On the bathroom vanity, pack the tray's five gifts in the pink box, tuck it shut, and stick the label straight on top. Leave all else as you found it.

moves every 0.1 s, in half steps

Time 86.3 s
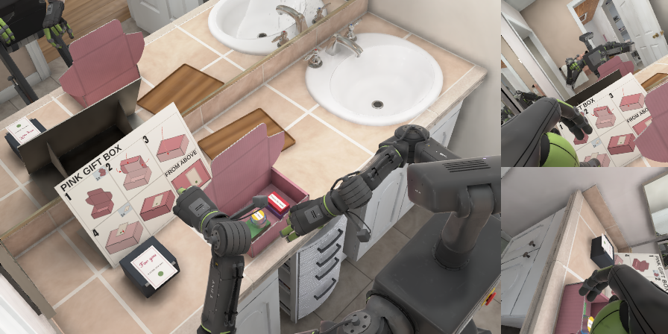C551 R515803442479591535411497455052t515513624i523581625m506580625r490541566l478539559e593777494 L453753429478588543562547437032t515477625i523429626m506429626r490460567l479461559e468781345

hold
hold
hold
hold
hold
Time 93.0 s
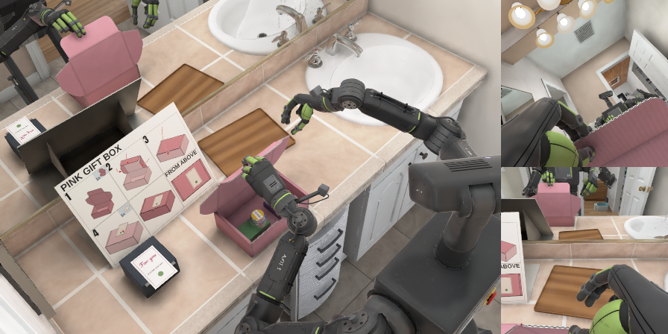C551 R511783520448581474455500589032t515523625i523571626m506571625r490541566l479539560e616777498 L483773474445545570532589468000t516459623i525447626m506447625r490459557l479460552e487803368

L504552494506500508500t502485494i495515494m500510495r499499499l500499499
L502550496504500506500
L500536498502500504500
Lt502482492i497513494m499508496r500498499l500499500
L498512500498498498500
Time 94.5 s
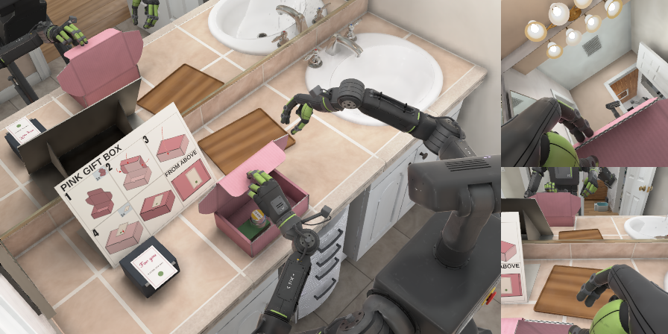C551 R511783520448581474455500589032t515523625i523571626m506571625r490541566l479539560e616777498 L485787472441532574523595477030t514476624i523431626m506430625r490458558l478460553e492810360

L494528502506498506500i500491497m500492499r500501503
L492530506506498504500r500500502l500500502
L488530510504500504500i500501499m500502500r500502503l500500502
L486526510i500504500m500506500
L488516508500500500500i500506501m500509500r500501503l501501503
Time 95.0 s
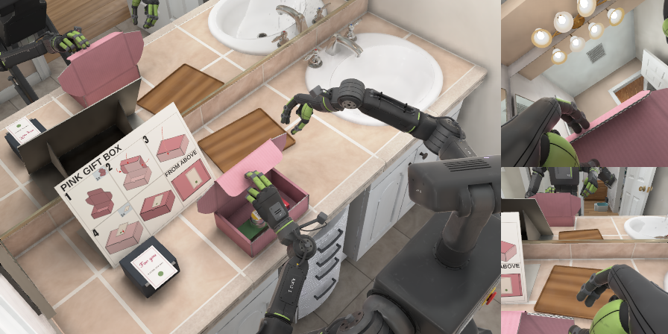C551 R511783520448581474455500589032t515523625i523571626m506571625r490541566l479539560e616777498 L483793474440525576518597482042t514477624i523421623m506418625r490460564l478461558e493812360

L496504500498500498500i500507501m500512500r500500502
L516482478492500492500i500506501m500513499
L535462455486498486500i500505501m500512499r500499501
L539452431490498490500m500510498e495500466
L530450421494500492500i500501501m500507499e487494458
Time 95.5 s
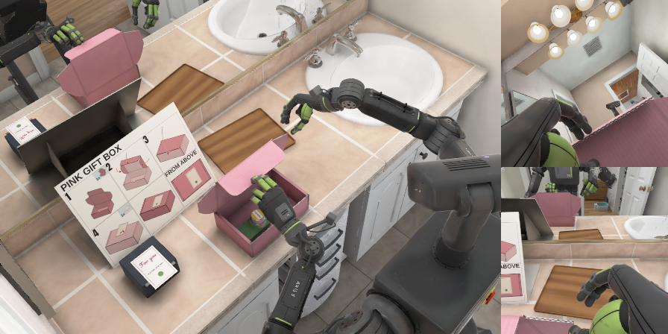C551 R511783520448581473455500589032t515523625i523571626m506571625r490541566l479539560e616777498 L489787466441533574524594476032t514477624i523429625m506431625r490460566l479461560e493812356

L499440436494500482500e477484474
L469430459493500470500m500497501e466472499
L452422475491502464500m500495501e458458515
L446422479491502462500e454450521
L444432481491502464500e454446519
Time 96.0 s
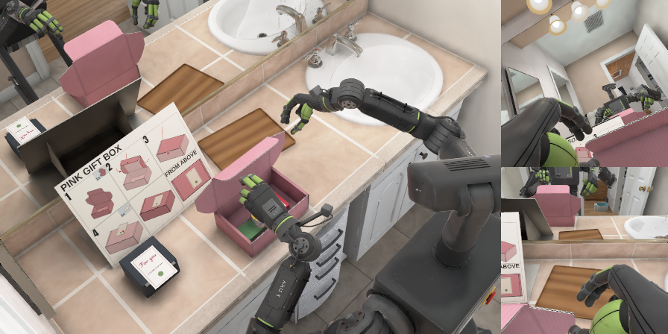C551 R511783520448581474455500589032t515523625i523571626m506571625r490541566l479539560e616777498 L482770455453553571547583469032t515477624i523429626m506430625r490460566l479461560e484803355

L444448483489502464500
L444468487489502462500
L446486493491502462500
L450500497491500464500
L452510497491500464500
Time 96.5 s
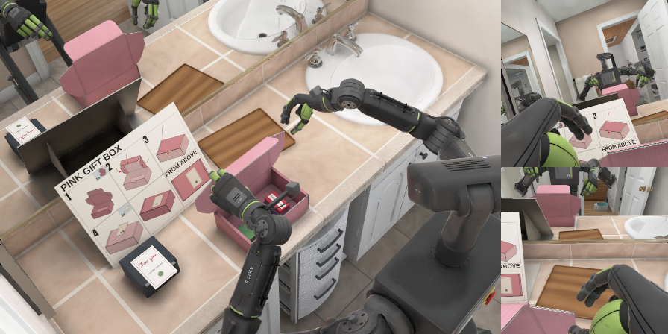C551 R511783520448581474455500589032t515523625i523571626m506571625r490541566l479539560e616777498 L468764453476572565571558462032t515477624i523429626m506430625r490460566l479461560e476793357

L452522499491502462500
L450530501491502462500
L450538503491502464500
L448544505491502464500
L448546505491500464500
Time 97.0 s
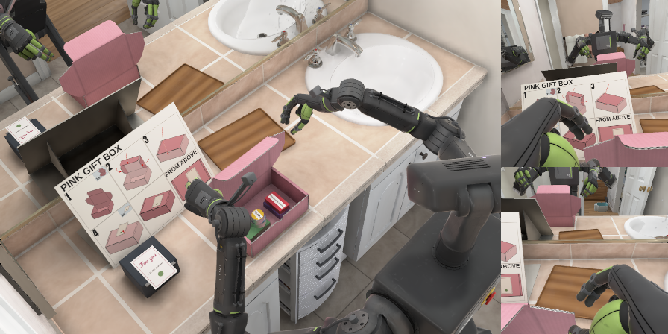C551 R511783520448581474455500589032t515523625i523571626m506571625r490541566l479539560e616777498 L455773454505581558586526456032t515477624i523429626m506430625r490460566l479461560e474791356

L450544505491500464500
L456538503491502468500
L464530501492502476500
L480516500496500486500
hold
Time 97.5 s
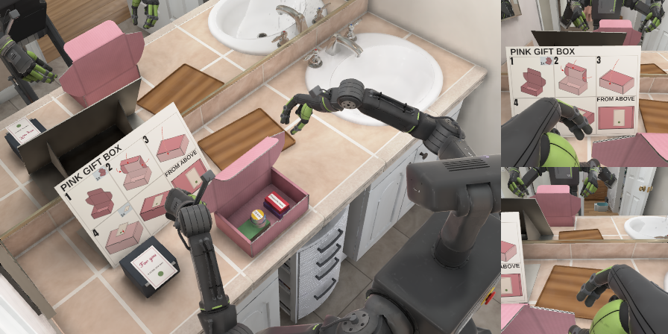C551 R511783520448581474455500589032t515523625i523571626m506571625r490541566l479539560e616777498 L445783455527581552589500454032t515477624i523429626m506430625r490460566l479461560e474790359

hold
L502498498
hold
hold
L500498500
hold
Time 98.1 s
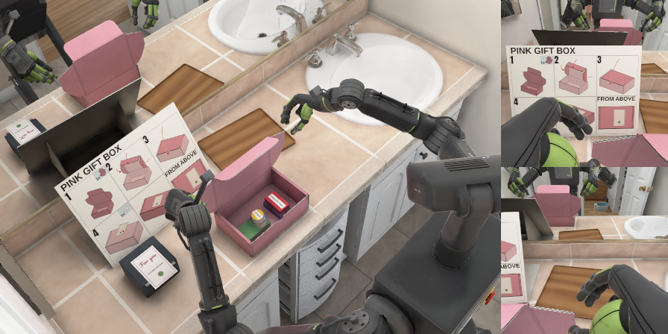C551 R511783520448581474455500589032t515523625i523571626m506571625r490541566l479539560e616777498 L445783455527581552589500454032t515477624i523429626m506430625r490460566l479461560e474790359

L502498500
hold
hold
hold
R486516490t500506500i500494500m500495500 L506518514t500494500i500506500m500505500
R470534481e482512494 L511538528
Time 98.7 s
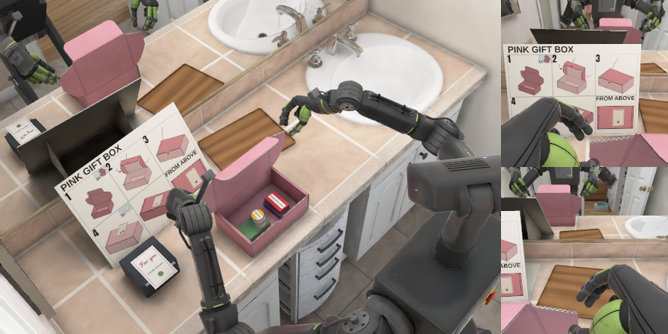C551 R509786518448581474455500589028t515526625i524568626m506568625r490541566l479539560e616778498 L446786457527581552589500454027t515474624i523432626m506432625r490460566l479461560e474790360

R470538481t500506500i500494500m500495500 L511540528500502500500i500506500m500505500
R478528488t500505500i500494500m500495500 L510530520t500495500i500506500m500505500
R490514490t500504500i500494500m500495500 L508516510t500496500i500506500m500505500
Rt500504500i500494500m500495500 Lt500496500i500506500m500505500
R502496498t499505500i500493500m500495500 Lt500495500i500506500m500505500
